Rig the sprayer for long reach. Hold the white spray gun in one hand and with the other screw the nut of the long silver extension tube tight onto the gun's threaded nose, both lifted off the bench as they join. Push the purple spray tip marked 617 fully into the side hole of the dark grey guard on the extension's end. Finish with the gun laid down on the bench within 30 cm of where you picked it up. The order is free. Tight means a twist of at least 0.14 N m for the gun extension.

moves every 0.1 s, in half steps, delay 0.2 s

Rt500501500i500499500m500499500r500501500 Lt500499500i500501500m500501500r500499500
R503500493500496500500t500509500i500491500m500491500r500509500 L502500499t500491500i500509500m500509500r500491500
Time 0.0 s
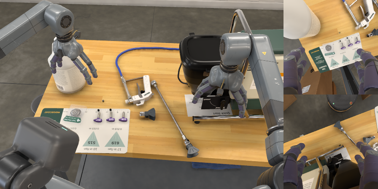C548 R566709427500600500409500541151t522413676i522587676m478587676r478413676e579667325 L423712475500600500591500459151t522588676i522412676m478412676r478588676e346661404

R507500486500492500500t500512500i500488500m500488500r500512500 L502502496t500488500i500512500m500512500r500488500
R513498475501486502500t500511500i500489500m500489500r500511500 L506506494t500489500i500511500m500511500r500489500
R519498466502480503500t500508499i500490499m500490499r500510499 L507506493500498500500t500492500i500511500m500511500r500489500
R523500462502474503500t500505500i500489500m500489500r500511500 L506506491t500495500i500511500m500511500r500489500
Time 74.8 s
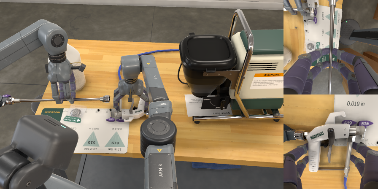C548 R481766477498600508400498500115t522432677i522567676m478569676r478424676e506682370 L420715442500598482499482402003t522511675i522489675m478489674r478511675e334668395

R497496499
R494494499
R492488498
R492482498
R495474496
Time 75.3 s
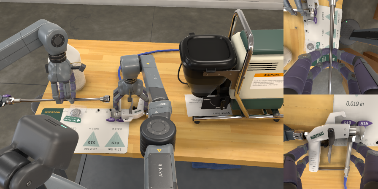C548 R480766477498600508400498500115t522432677i522567676m478569676r478424676e505682370 L420715442500598482499482402003t522511675i522489675m478489674r478511675e334668395

R497466492
R501458490
R504458488
R503472491
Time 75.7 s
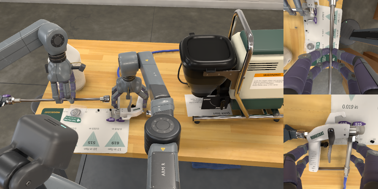C548 R479761476498600508400498500115t522432677i522567676m478569676r478424676e509680370 L420715442500598482499482402003t522511675i522489675m478489674r478511675e334668395

hold
R498496497
hold
R503494498
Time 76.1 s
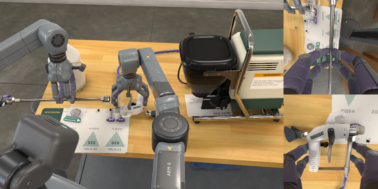C548 R479756475498600508400498500115t522432677i522567676m478569676r478424676e514678370 L420715442500598482499482402003t522511675i522489675m478489674r478511675e334668395

R513484494
R527472490
R544460483499502498500
R555448479496502498500
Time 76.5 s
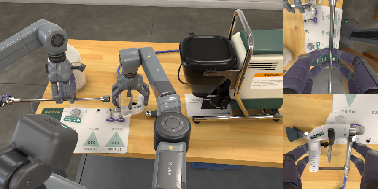C548 R481755475498600508400498500115t522432677i522567676m478569676r478424676e515677369 L419715442500598482499482402003t522511675i522489675m478489674r478511675e334668395

R561440477496500498500
R562438474496500498500 L502496496
R559436474495500496500 L511494498499500503500
R555436471493500497500 L521492499495500503500
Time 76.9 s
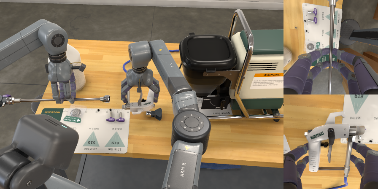C548 R493744470499600506400499500115t522432677i522567676m478569676r478424676e528672367 L420715442500598482499482402003t522511675i522489675m478489674r478511675e334668395

R554434470493502497500 L533492500492500505500
R553432468495502496500 L546492501488500508500
R549432469495502496500 L558488501484498508500
R543436470495502496500 L565486501480498510500
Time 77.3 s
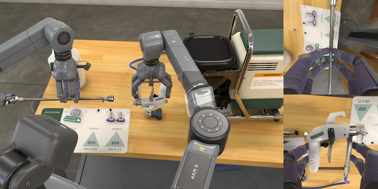C548 R505731464502600503400502501115t522432677i522567676m478569676r478424676e539666363 L425714442498597477500477403003t522511675i522489675m478489674r478511675e338668399

R533448477496500498500 L567488500479498511500e582488550
R524462482 L565488501479498511500e578472540
R512478490e508492495 L558488501484498508500e569470529
R502490496e497490499 L549490499487500506500e556472524
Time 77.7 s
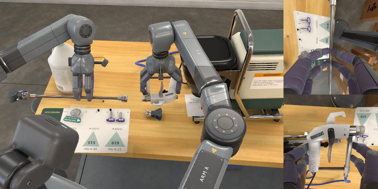C548 R514719458504600501400504501115t522432677i522567676m478569676r478424676e546660358 L439712442492592462503462408003t522511675i522489675m478489674r478511675e354668409

L535492499492500505500e542480513
L523492499495500503500e533488510
L512494500e511494502
Le503498501
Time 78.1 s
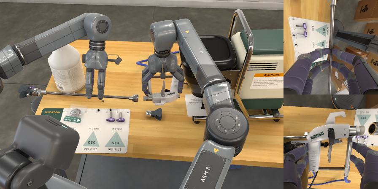C548 R515718458504600500400504501115t522432677i522567676m478569676r478424676e547658357 L449710442489588454505454411003t522511675i522489675m478489674r478511675e367662415

Rm500446494r500562495
hold
hold
hold
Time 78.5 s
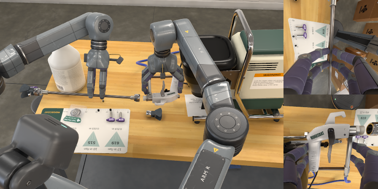C548 R515718458504600500400504501115t522432677i522567676m478569676r478424676e547657357 L450710443489588453505453412003t522511675i522489675m478489674r478511675e369661415

L504498500e508492502
L509500499e507486500
L512500500e514488503
L510500501e511492502
L507498500e508494502
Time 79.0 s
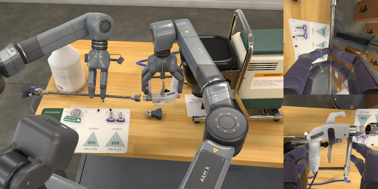C548 R515718458504600500400504501115t522432677i522567676m478569676r478424676e547658357 L451710443489588453505453412003t522511675i522489675m478489674r478511675e370660415

L506496498e504492500
L503498498
L503498498
L503498498
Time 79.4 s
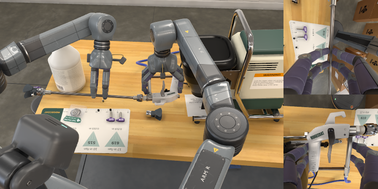C548 R515718458504600500400504501115t522432677i522567676m478569676r478424676e547658357 L453711443489588453505453412003t522511675i522489675m478489674r478511675e371659416

L502500499
L499504498
L499506498500498500500
L498508497501498497500
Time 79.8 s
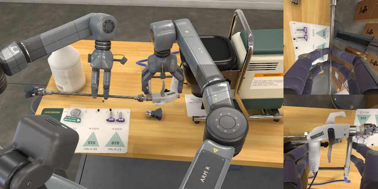C548 R515718458504600500400504501115t522432677i522567676m478569676r478424676e547658357 L453711443489588453505453412003t522511675i522489675m478488674r478511675e372659416

L500508496500498496500
Rt500532498i500447493 L500508496501498494500
L501506497501500494500
L503506498500500496500
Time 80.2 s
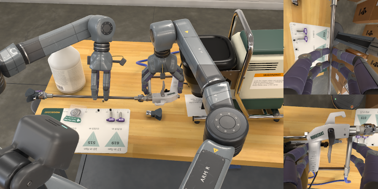C548 R515718458504600500400504501115t522432677i522567676m478569676r478424676e547658357 L453713443492588453504453412003t522511675i522489675m478488675r478510675e370660415

L505504497500498496500
L507500496
L506496498
L503496498
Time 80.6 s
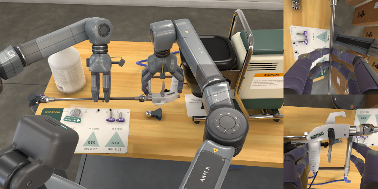C548 R515718458504600500400504501115t522432677i522567676m478569676r478424676e547658357 L454715443498588453502453412003t522511675i522489675m478488675r478511675e367662415

hold
R500496496499500498500
hold
R499494498
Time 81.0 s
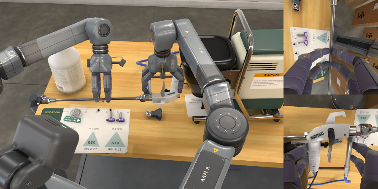C548 R515718458504600500400504501115t522432677i522567676m478569676r478424676e547658357 L455715442498588453502453412003t522511675i522489675m478488675r478510675e368662415

hold
L501496497507500503500
R499496498499500498500 L501494494518500503500
R499496498497500499500 L500494493530500502500
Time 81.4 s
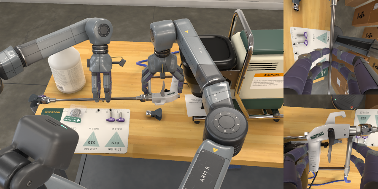C548 R515718458504600500400504501115t522432677i522567676m478569676r478424676e547658358 L455715442498588453502453412003t522511675i522489675m478488675r478510675e368662415

R498496497496500500500 L499494491538500504500
R497496495 L498492489544500502500
R497496495496500500500 L497494488549500502500
R497498495496500500500 L497496485552500502500
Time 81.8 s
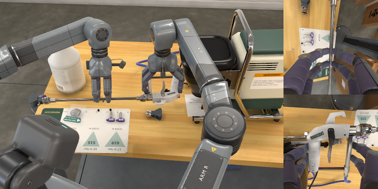C548 R515718458504600498400504501115t522432677i522567676m478569676r478424676e546658358 L455715442498596472502472404003t522511675i522489675m478489675r478511675e362659413

R495498496496500500500 L496496486556500502500
R492498495494500502500 L495498484559500503500e465478479
R491498494 L492500484560500504500
R491498494497500502500 L492502484562500503500
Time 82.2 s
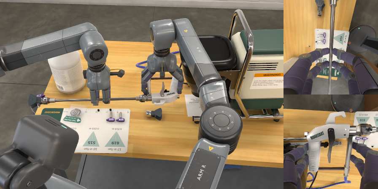C548 R514719457504600495400504501115t522432677i522567676m478569676r478424676e544658360 L455715441498599512502512401003t522511675i522489675m478489674r478511675e353655408

R492496495495500503500 L493504485563500502500
R492496495494500502500 L493504485563498502500
R490498495495500503500 L491506487562498503500
R491498494493500504500 L491508487562500503500
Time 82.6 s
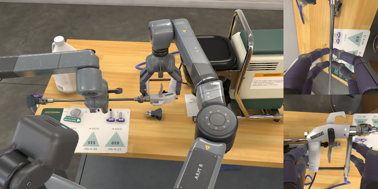C548 R513719456503600491400503501115t522432677i522567676m478569676r478424676e542659361 L453715440498583556501556417003t522511675i522489675m478489674r478511675e348653405

R491498494493500504500 L492508488562500503500e553486527
R492496495495500503500 L494508490559498503500e578464533
R492496495496500505500 L495508492554498503500e601456535
R494496494496500505500 L497506495543498503500e597464528
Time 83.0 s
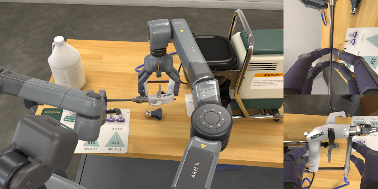C548 R511720455503599487400503501115t522432677i522566676m478569676r478424676e539659362 L451716438499548588501588452003t522511675i522489675m478489674r478511675e355651408

L498502497525498503500e572476516
L497502499514496500500e547488510
L496500500510496501500
R493494497498500504500 L496502500511498502500e532496505
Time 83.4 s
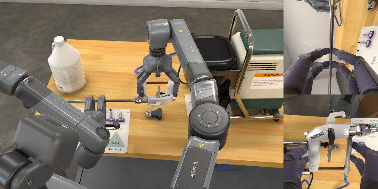C548 R510721455502599485400502500115t522432677i522566676m478569676r478424676e538660363 L451716437499519598500598481003t522511675i522489675m478489674r478511675e372644413

L499504498510498501500e541486505
L506506494509500499500e577456498
L505502497510500501500e615424483
R498494497 L500496500514496503500e629420472
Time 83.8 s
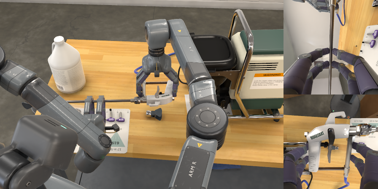C548 R509721455503599484400503500115t522432677i522566676m478569676r478424676e537660363 L450717437499511599501599489003t522511675i522489675m478489674r478511675e380642414

R497492495497502507500 L498496501516496502500e625442465
R496494498 L497500499517498501500e624460460
R494494499 L496502500516498499500t500476487i501534481m501537476r501466481e623472454
L497500502511498498500t500491496i500514494m500515493r500486494e588482462
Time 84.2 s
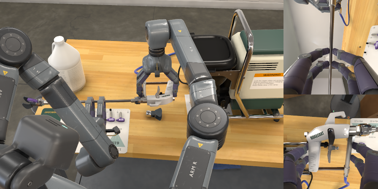C548 R509721454502599483400502500115t522432677i522566676m478568676r478423676e537660363 L450717437499501600500600499003t522511675i522489675m478489674r478511675e405627409

Lt500501500i500499500m500499500r500501500e544490476
Rt501531499i500447494m500445495r500563496 L499496498502496499500t500502500i500498500m500498500r500502500
L499498498t500502500i500497500m500497500r500502500
Lt500503500i500496500m500497500r500503500
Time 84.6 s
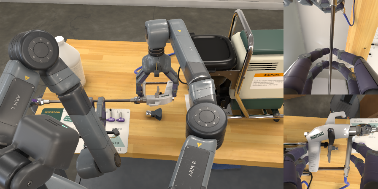C548 R509721455502599483400502501115t522432677i522566676m478568676r478423676e536660364 L450717437500493600501600507005t522513675i522488676m478488675r478512675e424623401

L500500500501500502500t500508500i500490500m500492500r500509500
Lt501510500i500492500m500493501r500510500
Lt501506500
Lr500503500
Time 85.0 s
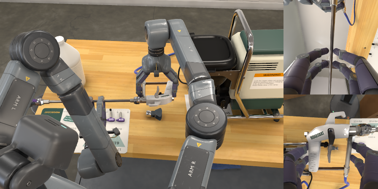C548 R509721455502599483400503501115t522432677i522566676m478568676r478423676e536660364 L449717437498493600501600507014t522517675i522484676m478484675r478516676e424623401

R499492498497500507500 Lt500499500m500499500
L496498498m500499500r500499500
R499494498
hold
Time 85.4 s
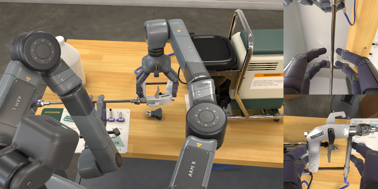C548 R509721455503598483400503501115t522432677i522566676m478568676r478423676e536660364 L450717437498492600501600508026t522523675i522478676m478479676r478524676e425623401

hold
R501488497507500507500 L499498503487500499500e482472490
R499484498516500506500 L498496508474500500500
R500478496523502506500t500531499r500564495 L498492504465498501500
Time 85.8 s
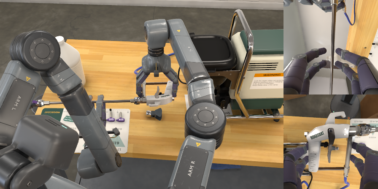C548 R509721455503599483400503500115t522432677i522566676m478568676r478423676e536660364 L449717437498494600501600506026t522523675i522478676m478478676r478523676e424623401

R497476492526502507500 L496492498460498500500
R499474491529500508500 L497490499454500499500
R498476494530500507500 L498492501448500500500
R500474493533502507500 L498492501444500498500
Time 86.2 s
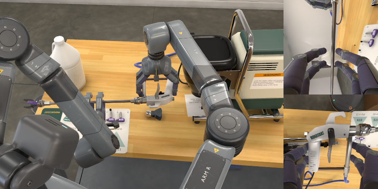C548 R509718455504600503400504501115t522432677i522566676m478568676r478423676e548658357 L449717439497521598501598479026t522523675i522478676m478478676r478523676e409610397

R498470489535502506500 L498492501441500497500
R499470487538500507500 L499492503438500500500e358516475
R499474484538500507500 L500492504436500501500e378538488
R501476483538500507500 L502494506435498499500e401556505
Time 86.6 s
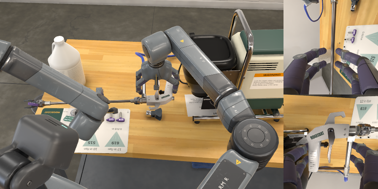C548 R509713454505595530400504503115t522432677i522566676m478568676r478423676e561656347 L449717438497560580501580440026t522523675i522478676m478478676r478523676e378603389

R501478483539500506500 L501496509435498499500e417586530
R501480483539500506500 L499498510435500499500e438604547
R500482481538500507500 L497500509435500499500e464604552
R499482479538500507500 L494502509436500501500e489592550
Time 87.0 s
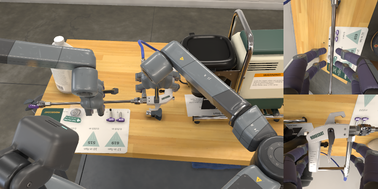C548 R509708452506581558400504504115t522432677i522566676m478568676r478424676e572656334 L450716438498590543502543410026t522523675i522478676m478478676r478523676e355615391

R500484478538500507500 L494502506439500501500e510574546
R500484478535500506500 L498502504443498501500e522560541
R500488478532500505500 L499504503446498501500t500497500i500504500m500504500r500497500
R499490479530498507500 L498506504452500503500r500496500
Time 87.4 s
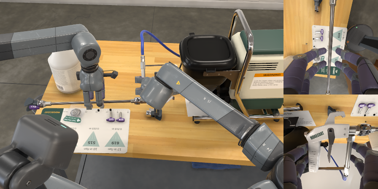C548 R509705449506560580400504505115t522432677i522566676m478569676r478424676e579658322 L449716439499600498502498400026t522523675i522478676m478478676r478523676e352635401

R498492482528498506500 L498504504458500501500t500496500i500504500m500504500
R499492484523500506500e513536472 L499504503464500499500t500496500i500504500m500504500r500496500
R500492486519500507500e510544475 L498502501469500501500i500504500m500504500r500496500e519508511
R499494491512500507500 L499502498482500502500t500496500i500504500m500499500r500496500e519514511
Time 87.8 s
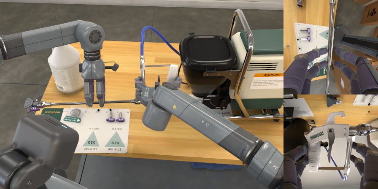C548 R509703446505541591400503504115t522432677i522566676m478569676r478424676e583662315 L449716439498593463502463407018t522519675i522482676m478481676r478519676e359642408

R500496496504502509500 Lt500496500i500505500r500496500
L500500496500500500500i500499500m500498500r500496500
R499492498501502509500 Lt500496500i500499500r500496500
Lt500497501r500496500
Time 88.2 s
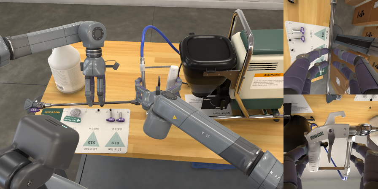C548 R509703445504535594400502504115t522432677i522566676m478569676r478424676e584668311 L449716439498588453502453412010t522514675i522485676m478481676r478515676e363645410

Rm500445494r500565495 Lt500497500r500496500
Lt500496500r500496500
Lt500495500r500496500
Lt499500500r500498500
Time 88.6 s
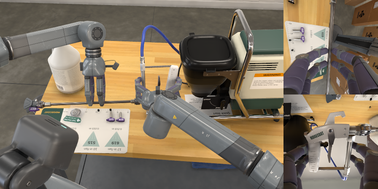C548 R509702445504535594400502504115t522432677i522566676m478569676r478424676e585668311 L449716439498588453502453412009t522511676i522483676m478481676r478511676e363645410

Lt500492496i500516494m500515495r500487494
R499496498498502508500 L499498498506500501500t500480488i500533483m500532484r500472483
R499496503489502509500 L500498496517500501500t500470481i500545472m500545473r500459471
R500496507481500507500 L500496493529500500500m500542474r500461472
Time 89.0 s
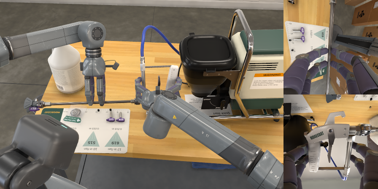C548 R509703445505535594400502504115t522432677i522566676m478569676r478424676e584668311 L449717439498588453502453412005t522509676i522484676m478483675r478507675e363645410

R499496510475500506500 L500496493536500501500r500462473
R498498511474502507500e488476529 L499496491542500499500m500541475r500462474
R497502514469500508500e486476530 L497496492547500499500
R498502516467500507500e482478535 L499498491552500500500
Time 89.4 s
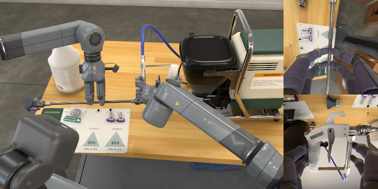C548 R509704447505549587400503505115t522432677i522566676m478568676r478424676e583665315 L449717439498597475502475403003t522508674i522485675m478484675r478505674e358642407

R500504514465500508500 L501498490555500500500
R500504514462500508500 L501498490558500501500e473492480
R500508514460498509500 L501500490560500501500e481494486
R497510514459498510500 L499502491562500500500
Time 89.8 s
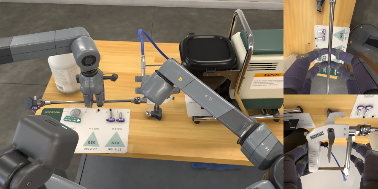C548 R509706451505569572400503505115t522432677i522566676m478568676r478424676e579660324 L449717439498599515502515401003t522508674i522485675m478484675r478505674e349638401

R499512513458498508500 L500502493562500500500
R498512511458496508500 L500502493563500502500
R498512511458496508500 L501502494563500502500e552460514
R498514508458496508500 L502504496562500500500e576454522
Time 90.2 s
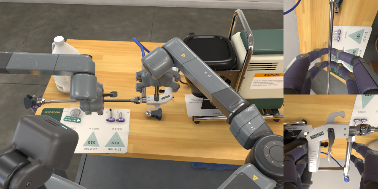C548 R509710454504588547400503505115t522432677i522566676m478568676r478423676e571658336 L449717438498581559502559419003t522508674i522485675m478485675r478505674e347636399

R499516506460496509500 L502506496560500501500
R498518504462494508500 L501506497559500503500
R497516502464494507500 L501506497556500502500
R497514499466496506500 L502506499553500501500
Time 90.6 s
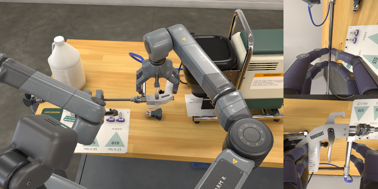C548 R509715455502598518400502504115t522432677i522566676m478568676r478423676e559658349 L449717438498546589502589454003t522507674i522485675m478485675r478505674e362628403

R497514499468494506500 L502506499548500500500
R496512498473494506500 L503506498539500501500i500544472r500463475e619510511
R497506495482496505500t500530499r501567495 L502504499528500503500e624482489
R498502494487496506500 L503500501521500503500e625466472
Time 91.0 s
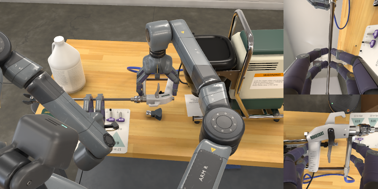C548 R509719455501600493400501502115t522432677i522566676m478568676r478423676e545659359 L449717438498510599502599490003t522507674i522485675m478484675r478505674e388630411

R498500494489496505500 L504498500517500501500t501474484i500542473m500539476r500464476e629464457
R498500494491496504500 L503498501513500501500t500487494i500522490m500521491r500482491e602474458
L501496502t499500500i500500501m500501500r500500501e555488471
L499496503503498501500t500502500i500499500m500499500r500501500e523494488
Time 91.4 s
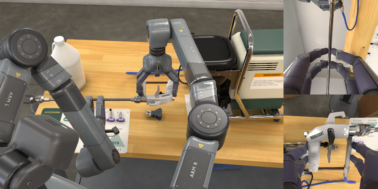C548 R509720455501599484400501502115t522432676i522566676m478568676r478423676e537661363 L449717438499495600502600505003t522507674i522485675m478484675r478505674e415625406

R495496496 L499498503t500502500i500497500m500497500r500502500e508500497
R497494495505496504500 L501498502494500502500t500503499i500497499m500497499r500503499e487488499
R498490494512498504500 L501496502482500502500t500511500i500492500m500492500r500513501e458466494
R503484493519500504500 L500492500471498502500t500513500m500490500r500516501
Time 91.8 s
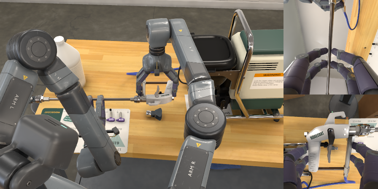C548 R509720455501599483400501502115t522432677i522566676m478568676r478423676e536661364 L449717438498494600502600506009t522510675i522482676m478481675r478508674e422623402

R505480492524500504500 L499492498462498501500t501509501i500496500m500494501r500516501
R502474492529500505500 L497492499455498500500i500501500m500500501r500507501
R498474494532500505500 L496492500451500501500i500502500m500504501r500501501
R497474492532502505500 L497492502445500500500i500501500
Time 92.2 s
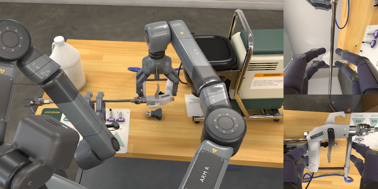C548 R509718455502600500400502501115t522432677i522566676m478568676r478423676e546660358 L449717438498518598501598482027t522523675i522476676m478473675r478524675e408614400

R501474490533502507500 L498492501442498499500r500498500
R500474488536502508500 L499492503440498499500
R500474486538502507500 L500494504435500499500
R502474484539500506500 L502494506435500499500e390554499
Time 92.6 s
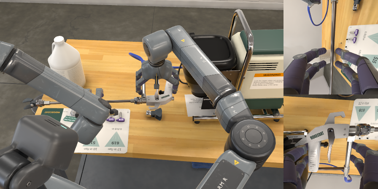C548 R509714455503596527400503502115t522432677i522566677m478568676r478423676e560658348 L449717438497556583501583444026t523522676i522478676m478477676r478523676e379606392

R501476483539500506500 L500494507435500499500e408586524
R498478482538502507500 L498496508435500499500e432604539
R498480482538502507500 L498500511435500499500e460604545
R500482481538500507500 L497502509436500501500e489592545
